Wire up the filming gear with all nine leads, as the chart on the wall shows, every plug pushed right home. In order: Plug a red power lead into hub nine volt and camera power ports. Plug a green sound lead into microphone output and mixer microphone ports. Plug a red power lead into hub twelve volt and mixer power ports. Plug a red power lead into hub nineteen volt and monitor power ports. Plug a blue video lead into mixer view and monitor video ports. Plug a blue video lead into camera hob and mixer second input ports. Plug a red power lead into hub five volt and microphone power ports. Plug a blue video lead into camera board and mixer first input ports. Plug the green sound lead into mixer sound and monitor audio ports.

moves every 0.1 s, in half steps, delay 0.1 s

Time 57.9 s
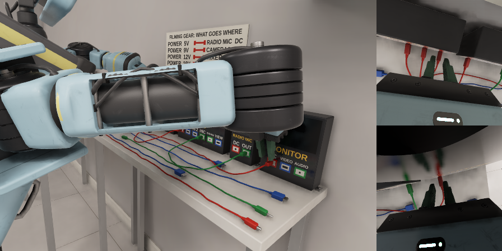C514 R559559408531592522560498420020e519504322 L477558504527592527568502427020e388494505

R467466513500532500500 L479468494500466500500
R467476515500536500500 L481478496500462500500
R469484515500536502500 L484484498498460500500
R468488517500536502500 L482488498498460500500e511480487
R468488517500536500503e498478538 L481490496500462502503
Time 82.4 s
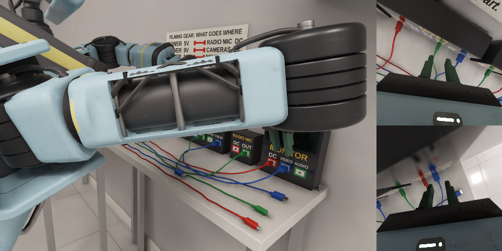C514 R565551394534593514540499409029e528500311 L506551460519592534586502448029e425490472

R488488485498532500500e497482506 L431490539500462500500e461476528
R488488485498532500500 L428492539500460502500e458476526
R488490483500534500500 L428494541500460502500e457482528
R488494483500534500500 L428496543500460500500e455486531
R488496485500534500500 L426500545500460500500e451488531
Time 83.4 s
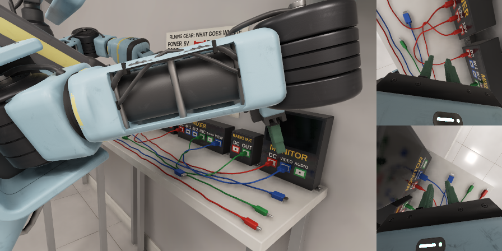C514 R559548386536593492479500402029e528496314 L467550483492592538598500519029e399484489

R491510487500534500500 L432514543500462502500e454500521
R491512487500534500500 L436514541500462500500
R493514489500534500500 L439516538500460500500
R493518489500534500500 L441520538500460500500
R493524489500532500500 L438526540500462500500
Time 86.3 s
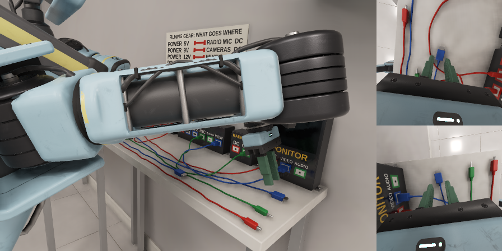C514 R556570380528592474432500427029e530504319 L437572501476593530579501561026e380495499

R509530491 L496516504
R506518495 L498508504
R502510498
L498506502
hold
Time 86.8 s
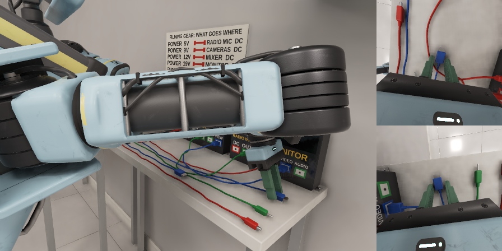C514 R558575378528592474431500427029e530506319 L436574502476593529579501561026e379496499

R502506498500500500471 L498506502500500500474
hold
R504506502
hold
hold
hold
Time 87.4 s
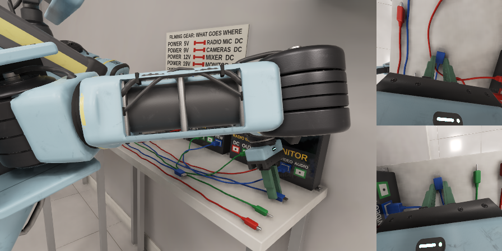C514 R557575378528592474431500427019e530506319 L436574502476593529579501561019e379496499

R504496502 L502496504
R504482504500498500500 L503484506
R505456508500496500500 L507460511500504500500
R501436512500490500500 L514438517500510500500
R498430524500480500500e493464509 L519434526500520500500e495468490
R494438539500470498500 L522440536502532500500e490486497
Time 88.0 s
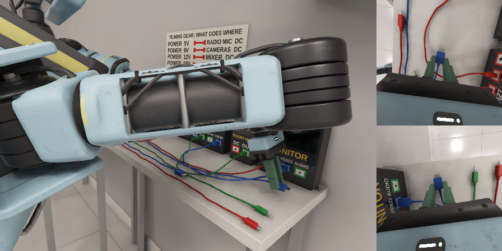C514 R558565380529593476436500423019e529501319 L438565505478593530583501556019e378491498

R485452548500464498500 L520454540502538500500e484504504
R477466553498462500500 L512468539500538502500e478510506
R468472561500462500500 L508474539502538500500e476506504
R460478566500464500500 L504478542502538500500e472500503
R451484575500462500500 L500482542500540500500e468498501
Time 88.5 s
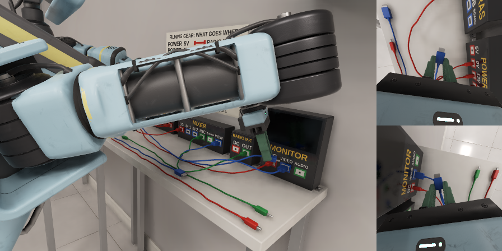C514 R553554394536592486465500407019e528495327 L442554515489592537597501525019e372492499

R444486582500462500500 L496486545500540500500e464506504
R436492587500464500500 L490492543502538500500e460510504
R431494591500464500500 L486494544502538500500
R428500589500464500500 L484498542502538500500
R428500589500466500500 L482498542502536500500
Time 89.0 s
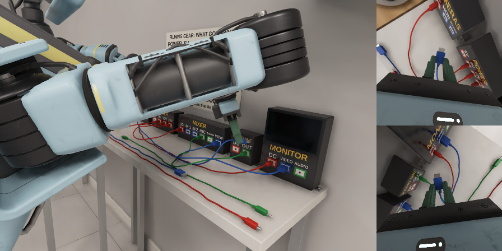C514 R536552417539592498498499400019e525493344 L440552526503592538599501489019e361495500

R426504590500466500500 L480502540500536500500
R426506590500466500500 L480506538500536500500
R426508588500464500500e469500569 L477508536500536500500
R426512586500462500500e466504568 L477510534502538500500
R432514581502462500500e466510566 L479512532502540500500
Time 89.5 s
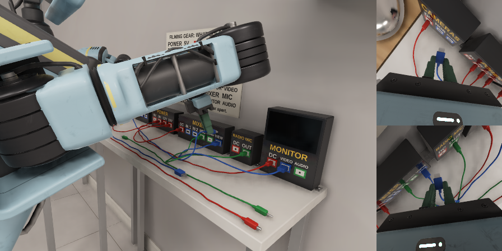C514 R517553442537592510531498405019e517494364 L435553537516592535590501456019e350500500

R435518577502464502500e469514555 L481516530500540502500
R441522570500464502500 L483522530500538502500
R446530566500464500500 L485528528500536500500
R461540556502474500500 L490540525502528500500
R476550543502484500500 L496548520502516500500
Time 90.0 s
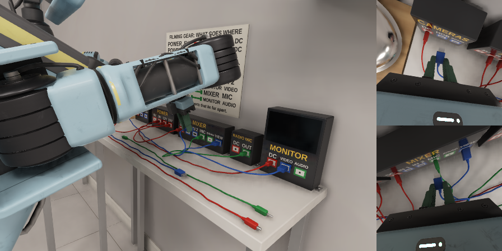C514 R501560461531592522560498420019e509500378 L430559544527592528569502428019e345505500

R492542525 L503542514500508500500
R499530510500498500500 L505528508
R502514502 L502512502
L500504500
hold
